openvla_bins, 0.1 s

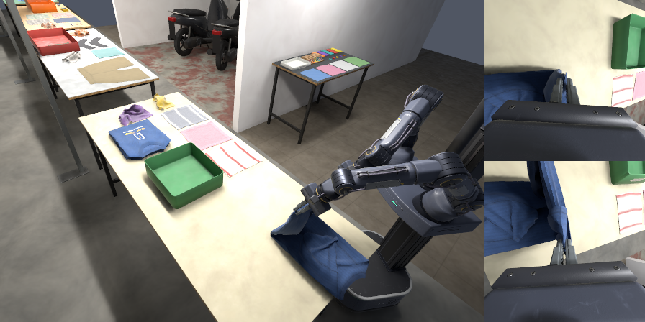R 398 108 1146, -54 55 63, -46 -83 33, 4. L 217 192 1024, -53 55 64, -45 -83 33, 7. Base. Camera 1045, 8 -76 -64

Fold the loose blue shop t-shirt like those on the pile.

132 138 128 130 127 130 0 132 138 128 130 128 130 15 128 128 128
